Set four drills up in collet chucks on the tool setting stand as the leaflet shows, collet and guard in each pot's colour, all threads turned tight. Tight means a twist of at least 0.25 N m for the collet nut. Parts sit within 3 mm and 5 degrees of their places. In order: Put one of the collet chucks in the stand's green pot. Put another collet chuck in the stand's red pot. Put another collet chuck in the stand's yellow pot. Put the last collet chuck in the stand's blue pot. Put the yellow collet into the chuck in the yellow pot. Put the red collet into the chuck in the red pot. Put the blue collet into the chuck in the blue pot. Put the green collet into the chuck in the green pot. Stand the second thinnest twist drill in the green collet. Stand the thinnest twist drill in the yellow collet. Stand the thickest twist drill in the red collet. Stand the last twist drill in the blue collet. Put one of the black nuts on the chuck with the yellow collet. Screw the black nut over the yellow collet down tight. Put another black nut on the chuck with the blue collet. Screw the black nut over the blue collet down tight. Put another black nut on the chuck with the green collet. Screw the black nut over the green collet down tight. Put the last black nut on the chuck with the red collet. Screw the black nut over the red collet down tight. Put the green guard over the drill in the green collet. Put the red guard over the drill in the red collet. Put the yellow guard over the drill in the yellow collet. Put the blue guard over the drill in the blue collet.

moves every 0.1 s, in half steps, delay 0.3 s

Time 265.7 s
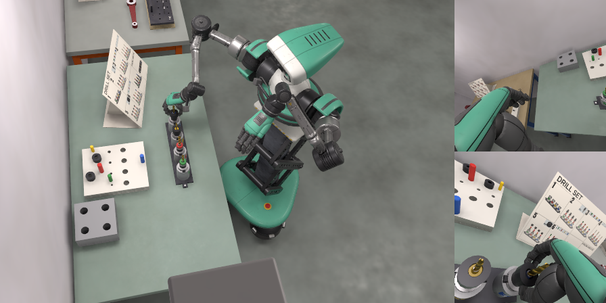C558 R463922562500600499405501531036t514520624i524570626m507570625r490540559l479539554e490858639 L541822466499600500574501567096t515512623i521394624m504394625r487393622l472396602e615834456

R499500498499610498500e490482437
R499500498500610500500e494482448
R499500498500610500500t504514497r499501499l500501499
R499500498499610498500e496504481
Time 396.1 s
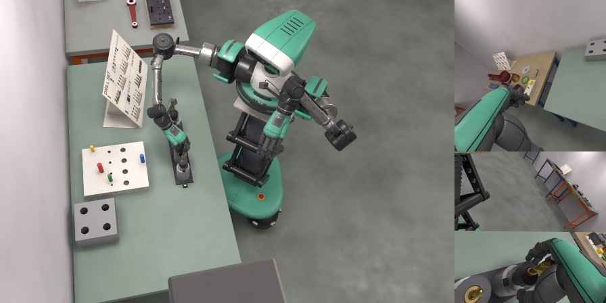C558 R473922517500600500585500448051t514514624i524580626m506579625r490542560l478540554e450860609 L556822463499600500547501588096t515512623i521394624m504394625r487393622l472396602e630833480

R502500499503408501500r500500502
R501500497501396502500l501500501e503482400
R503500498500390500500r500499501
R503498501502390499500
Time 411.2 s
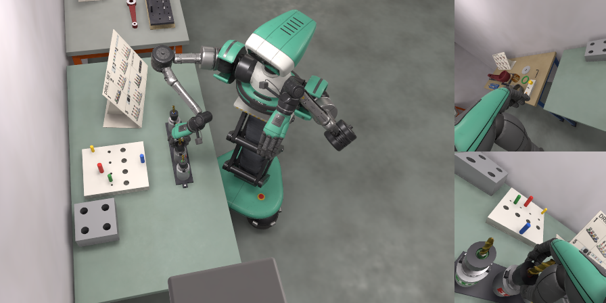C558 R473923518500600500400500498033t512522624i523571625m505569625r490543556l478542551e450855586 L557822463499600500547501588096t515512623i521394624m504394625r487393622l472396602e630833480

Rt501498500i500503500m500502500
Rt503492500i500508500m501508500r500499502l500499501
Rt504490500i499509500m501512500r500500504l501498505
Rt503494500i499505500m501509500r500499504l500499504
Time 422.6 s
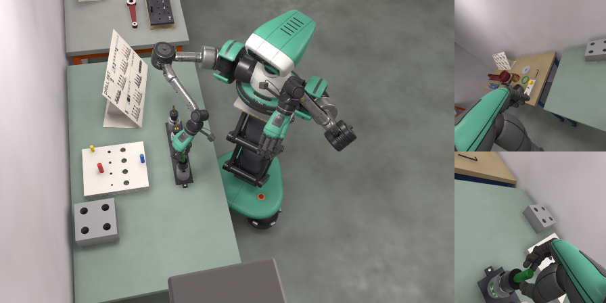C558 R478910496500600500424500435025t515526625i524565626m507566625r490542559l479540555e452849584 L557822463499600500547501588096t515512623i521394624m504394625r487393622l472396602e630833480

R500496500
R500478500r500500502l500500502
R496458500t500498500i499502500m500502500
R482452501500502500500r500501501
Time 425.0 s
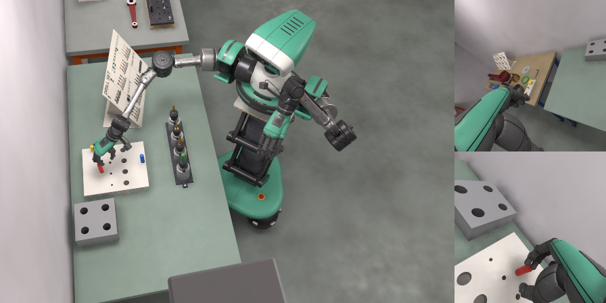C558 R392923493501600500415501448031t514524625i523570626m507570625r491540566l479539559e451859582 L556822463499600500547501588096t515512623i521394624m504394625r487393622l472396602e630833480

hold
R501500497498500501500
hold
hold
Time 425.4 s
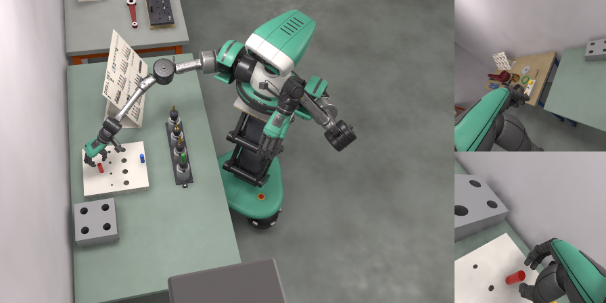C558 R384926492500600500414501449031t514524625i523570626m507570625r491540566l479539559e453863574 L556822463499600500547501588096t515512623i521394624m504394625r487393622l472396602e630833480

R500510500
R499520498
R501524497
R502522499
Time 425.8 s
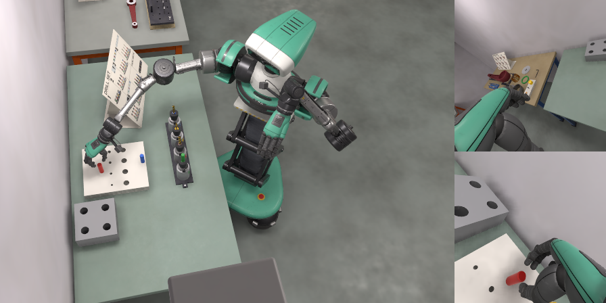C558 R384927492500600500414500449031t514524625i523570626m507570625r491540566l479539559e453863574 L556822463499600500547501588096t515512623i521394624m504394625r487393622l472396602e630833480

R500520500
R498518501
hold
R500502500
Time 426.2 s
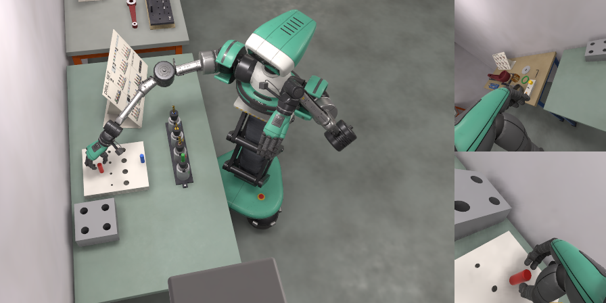C558 R384932492500600500414500449031t514524625i523570626m507570625r491540566l479539559e453865573 L556822463499600500547501588096t515512623i521394624m504394625r487393622l472396602e630833480

hold
Rt501506500i500494500m500495500
hold
Rt500506500i500494500m500495500
Rt500505500i500493500m500495500
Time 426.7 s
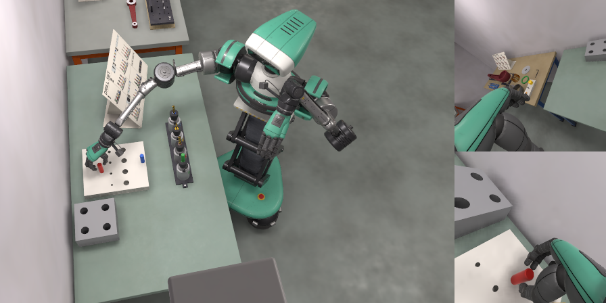C558 R384934492500600500414500449031t514524625i523570626m507570625r491540566l479539559e454867572 L556822463499600500547501588096t515512623i521394624m504394625r487393622l472396602e630833480

Rt500505500i500494500m500495500
Rt500503500m500495500
R501500502t500502499i500497499m500499500
Rt501507498i500495498m500498499r500500499
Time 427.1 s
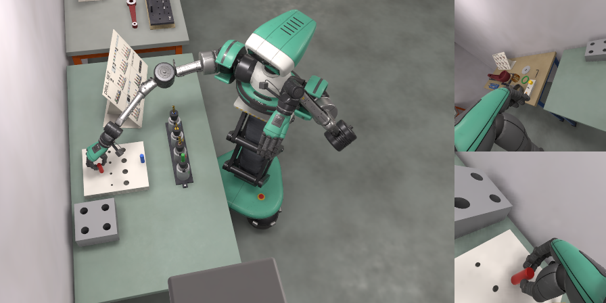C558 R384934492500600500414500449017t515530625i523562626m507563625r491540566l479539559e454867572 L556822463499600500547501588096t515512623i521394624m504394625r487393622l472396602e630833480

Rt501511497i499495498m499497498r500500497l501501498
hold
Ri499495499r500500497l501500497
Rm500497499r499500497l500500498
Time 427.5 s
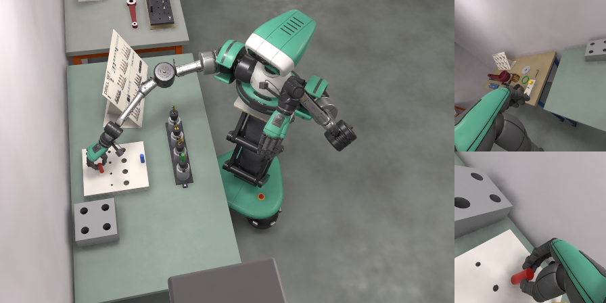C558 R384934492500600500414500449016t515530625i524560626m507561625r491540566l479539559e453867572 L557822463499600500547501588096t515512623i521394624m504394625r487393622l472396602e630833480

Rt502509498l500500498
Rr500500497l500500498
hold
R503490501i499494498r500501498l500501498
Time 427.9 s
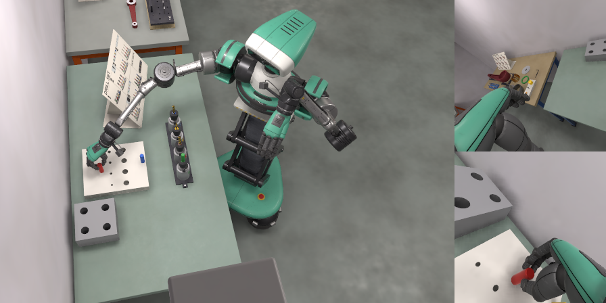C558 R384934492500600500414500449015t514531625i524560626m506561625r490540562l479539556e453867572 L557822463499600500547501588096t515512623i521394624m504394625r487393622l472396602e630833480

R508474502500496500500
R527460508500490500500
R552452514500486500500r500501499l500501499
R572448522500482500500
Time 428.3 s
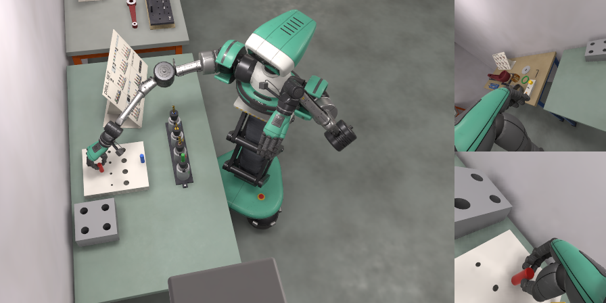C558 R384932492500600500414500449014t514532625i524560626m506561625r490541559l479540554e453866573 L556822463499600500547501588096t515512623i521394624m504394625r487393622l472396602e630833480

R583448525502478499500
R589450523501476497500
R592454524501478497500
R590456525501478497500
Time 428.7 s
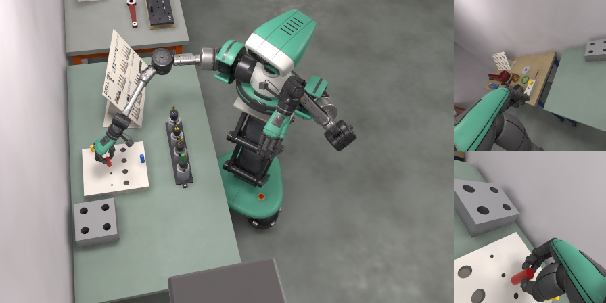C558 R396922495499600499421499439014t514531625i524560626m506561625r490542558l478541553e450860586 L556822463499600500547501588096t515512623i521394624m504394625r487393622l472396602e630833480

R590454525501476497500
R592454524502476499500
R593456526502476499500
R593456526501478497500
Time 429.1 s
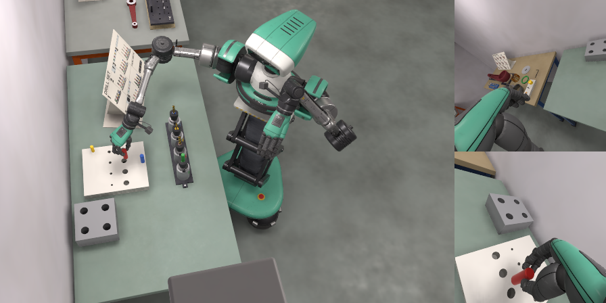C558 R416912501499600499432499427014t514531625i524560626m506561625r490542558l478541552e449858602 L556822463499600500547500588096t515512623i521394624m504394625r487393622l472396602e630833480

R592458524501478497500
R592458524501476497500
R592456524501476497500
R593458526502478499500
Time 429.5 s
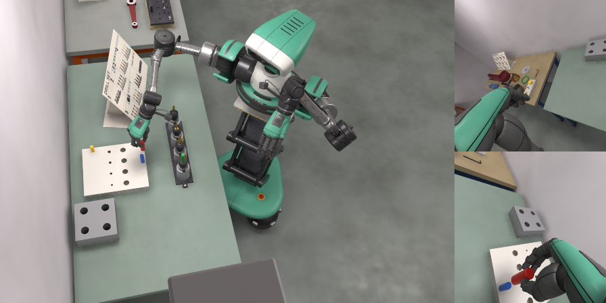C558 R436902507499600499445499416014t514531625i524560626m506561625r490542558l478541552e451858612 L557822463499600500547501588096t515512623i521394624m504394625r487393622l472396602e630833480

R594460525502478499500
R589464523502478499500
R579470522502480499500
R564480517501484497500
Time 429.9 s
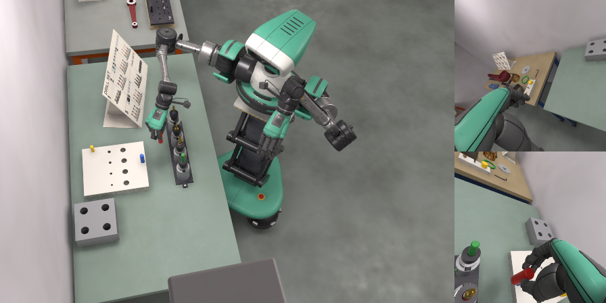C558 R455893512499600499460499408014t514531625i524560626m506561625r490542558l478541552e452859618 L556822463499600500547501588096t515512623i521394624m504394625r487393622l472396602e630833480

R546492513501488497500
R527500508502492499500
R511500503
hold
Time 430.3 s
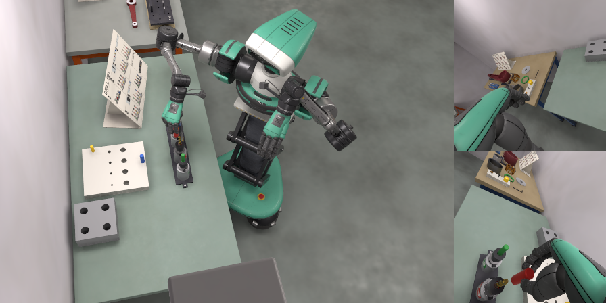C558 R471888517499600499473499404014t514531625i524560626m506561625r490542558l478541552e453859620 L557822463499600500547501588096t515512623i521394624m504394625r487393622l472396602e630833480

hold
R502510499t503509498i498494498r500501499
R503518498
R503520498
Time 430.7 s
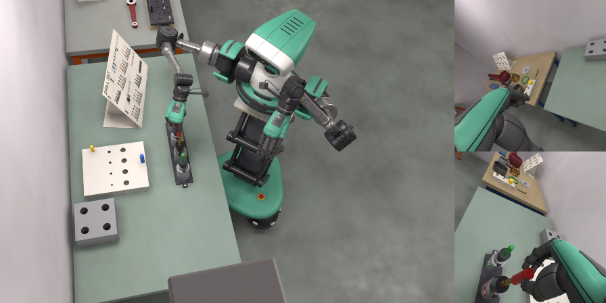C558 R473888517499600500475500403014t514531625i524560626m506561625r490542558l478541552e453859620 L556822463499600500547501588096t515512623i521394624m504394625r487393622l472396602e630833480

R500522500
R498526501
R498528501
R498534501
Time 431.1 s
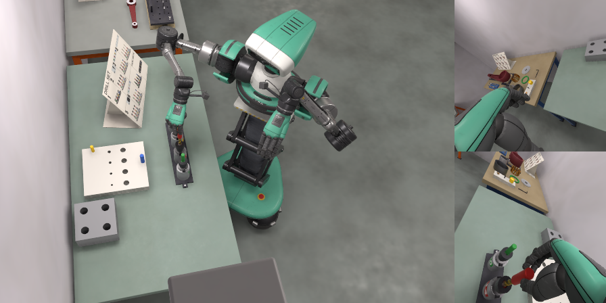C558 R474892517500600500475500403014t515531625i524560626m506561625r490542557l478541552e453859620 L557822463499600500547501588096t515512623i521394624m504394625r487393622l472396602e630833480

R498538501
R500536500
R500532500
R501524502
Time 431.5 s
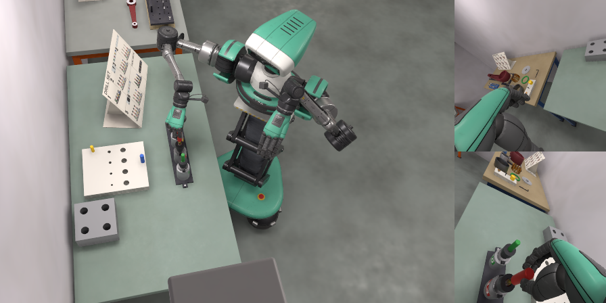C558 R473899517500600500475500403014t515531625i524560626m506561625r490542557l478541552e453861622 L557822463499600500547501588096t515512623i521394624m504394625r487393622l472396602e630833480

R501518502
hold
R500502500
hold
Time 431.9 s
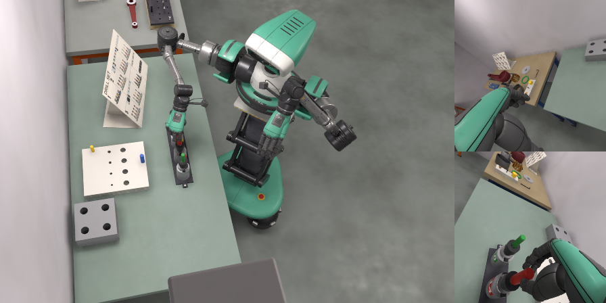C558 R473905517500600500475500403014t515531625i524560626m506561625r490542557l478541552e453862622 L556822463499600500547501588096t515512623i521394624m504394625r487393622l472396602e630833480

hold
Rt501504499i499497499m500499500
Rt501500500i500500501m500499500
Rt500499500i500501500m500501500
Rt500498500i500502500m500502500
Rt500498500i500502499m500503500
Rt500497500i500503500m500503500
Rt500493500i500509500m500508500r500498502l500499502
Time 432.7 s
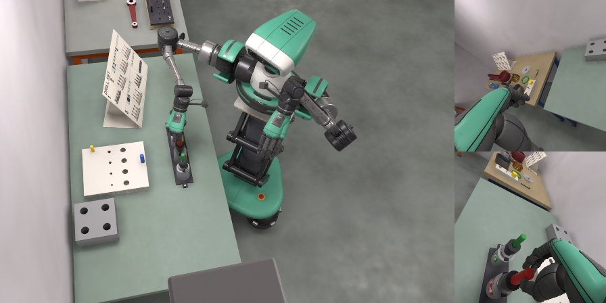C558 R473906517500600500475500403016t515530625i524561627m506561625r490542557l478541552e453862623 L557822463499600500547501588096t515512623i521394624m504394625r487393622l472396602e630833480

Rt500495500i500508500m500506500r500498504l500498503
Rt500497499i500505499r500497504l500499502
Rr500500506l501498503
Rr500500504l501499503
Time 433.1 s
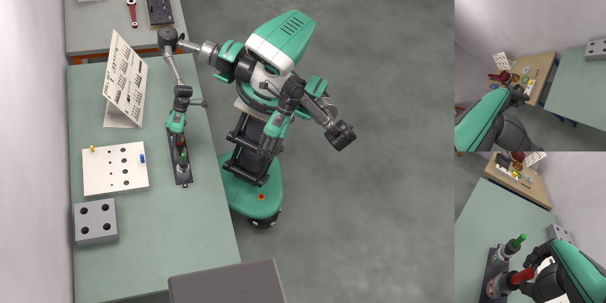C558 R473906517500600500475500403024t515526625i524565626m506565625r490542558l478541553e453862623 L556822463499600500547501588096t515512623i521394624m504394625r487393622l472396602e630833480

Rr500501503
R500488500r500500502l500500502
R500470500
R494462501500502500500l500500502
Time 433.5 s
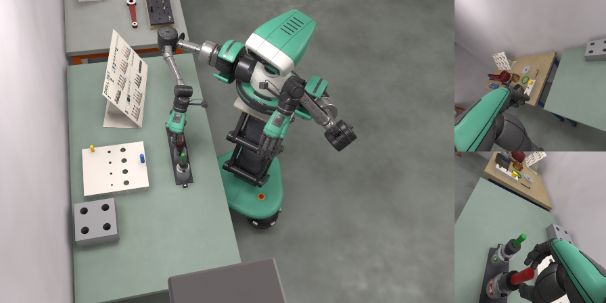C558 R473906517500600500475500403032t515523624i524570625m506570625r490540564l479539557e453862623 L556822463499600500547501588096t515512623i521394624m504394625r487393622l472396602e630833480

R482468501502506499500t500504500i500498500m500497500r500500499l500501500
R459484500502512499500t500501500m500498500r499500500l500501501
R432502502500518500500t500501500i500499500m500499500
R410514503500522500500t500505499i500497500m500497499r500500499l501500499
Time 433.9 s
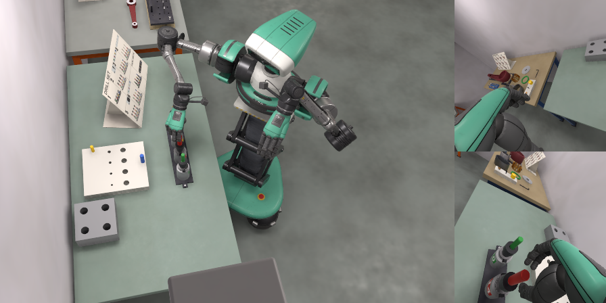C558 R473901517500600499474499403032t515523624i524570625m506570625r490540566l479538559e453861622 L557822463499600500547501588096t515512623i521394624m504394625r487393622l472396602e630833480

R401522503500526500500t499500500i500500501m500499500r500500501l501500500
R399526504500526500500t500504499i500498499m500497499r500500499l500500499
R399530504498526501500t500499501i500499500m500501501r500500501l500500501
R399530504499528503500i500499500
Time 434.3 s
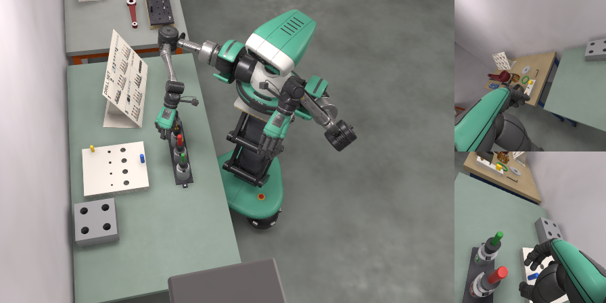C558 R459900517500600500463500407027t515526624i524568625m506567625r490540566l479539559e454862624 L557822463499600500547501588096t515512623i521394624m504394625r487393622l472396602e630833480

R401532503501528502500
R401534503500526500500
R400532501499526503500
R400532501499528503500
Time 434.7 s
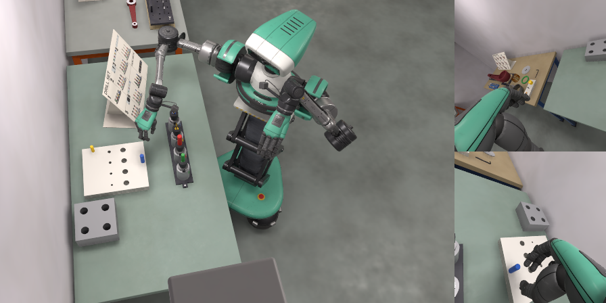C558 R437906518501600500445500417025t515527624i524566625m506566625r490540566l479539559e454863624 L557822463499600500547501588096t515512623i521394624m504394625r487393622l472396602e630833480

R401532503501528502500
R401532503501528502500e488494463
R401532503499528503500e489492456
R400530501499526503500
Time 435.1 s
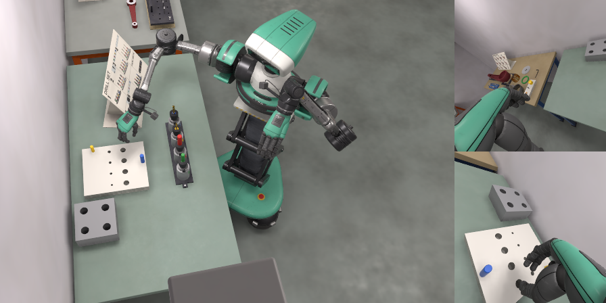C558 R415914518501600500429501430025t515527625i524566626m506567626r490540566l479539560e452863619 L556822463499600500547501588096t515512623i521394624m504394625r487393622l472396602e630833480

R400532501499526503500
R406530500499526503500
R413528501499524503500
R429522501499520503500
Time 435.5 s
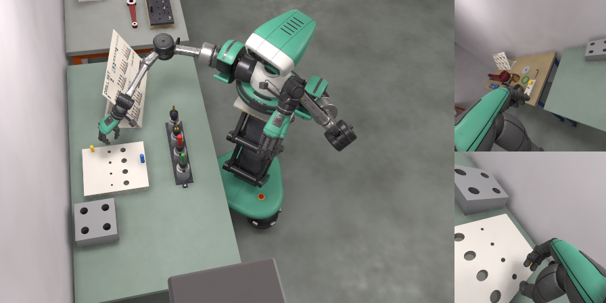C558 R393921519501600500416501446025t515527625i524566626m506567626r490540566l479539560e450862609 L557822463499600500547501588096t515512623i521394624m504394625r487393622l472396602e630833480

R449516499499514503500
R469508499499510503500
R488502500
hold
